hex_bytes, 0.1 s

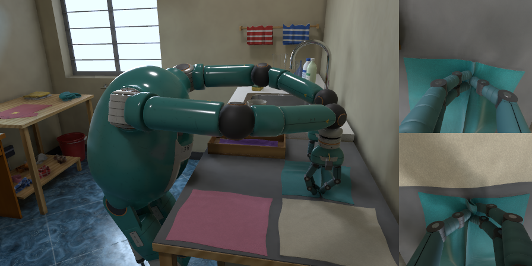R 359 508 838, -1 100 1, -97 -1 26, 1, tips 0 1 143, 12 25 145, -12 14 146. L 408 507 1017, -1 100 2, 96 1 -27, 0, tips 0 16 144, 12 3 145, -12 1 144. Base. Camera 524, -1 35 94, 100 4 0

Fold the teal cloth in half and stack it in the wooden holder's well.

800800800800800800FFF800800800800800800800800800800800800800800800FFF800800800800800800800800800800800800
